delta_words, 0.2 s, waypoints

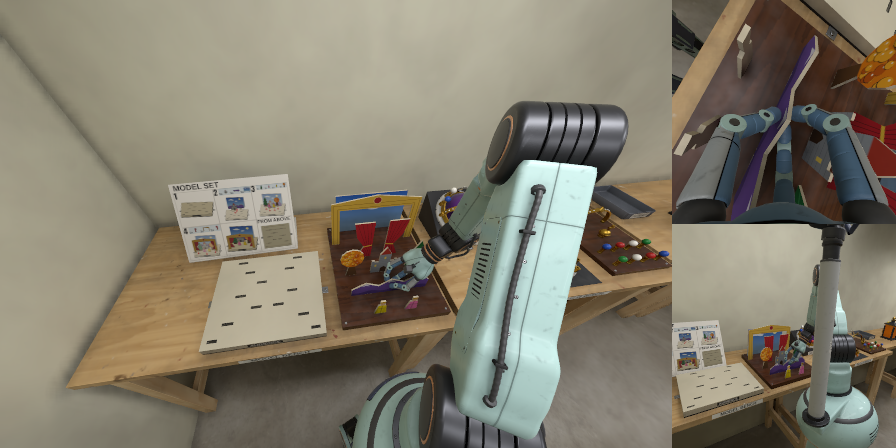R 182 645 389, -57 82 -6, -14 -2 99, 12, tips 0 -12 147, 13 8 147, -13 8 147. Base. Camera 700, 0 70 71, 100 0 0

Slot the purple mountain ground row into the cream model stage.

R right 0 tipaway 0 close 10t500505500i496497500m505497500 B500500500
